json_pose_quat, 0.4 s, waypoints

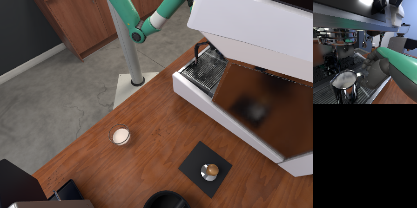R 410 512 226, 34 46 -82, 94 -21 27, 36, tips 21 30 153, 33 86 154, 9 86 154. Camera 960 291 630, -53 -6 -85, 0 100 -7
{"arm": {"position": [0.410, 0.512, 0.226], "rotation": [0.066, -0.722, -0.624, -0.293], "gripper": 0.036, "thumb": [0.021, 0.030, 0.153], "index": [0.033, 0.086, 0.154], "middle": [0.009, 0.086, 0.154]}}

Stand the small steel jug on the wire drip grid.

{"arm": {"position": [0.385, 0.467, 0.256], "rotation": [0.070, -0.723, -0.623, -0.290], "gripper": 0.043, "thumb": [0.021, 0.025, 0.153], "index": [0.033, 0.090, 0.154], "middle": [0.009, 0.090, 0.154]}}
